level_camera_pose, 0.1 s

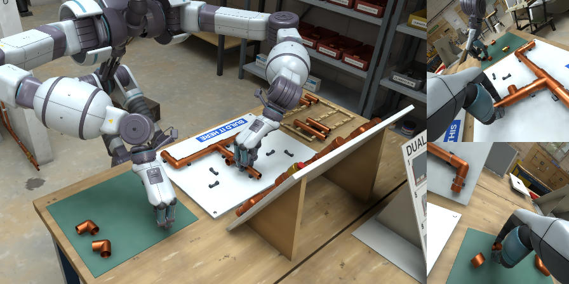R -103 782 756, 0 100 0, 42 0 -91, 9, tips 21 36 153, 24 76 155, 9 55 86. L 135 773 993, 0 100 0, 73 0 69, 6, tips 22 -39 153, 24 -75 155, 9 -56 78. Base. Camera 1607, 2 57 82, 100 -4 0
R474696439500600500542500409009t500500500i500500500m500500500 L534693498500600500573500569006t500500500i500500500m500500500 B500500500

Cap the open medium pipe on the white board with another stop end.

R474693439500600500542500409000t503517495i502483495m500500496 L534693498500600500573500569000t501496499i501504499
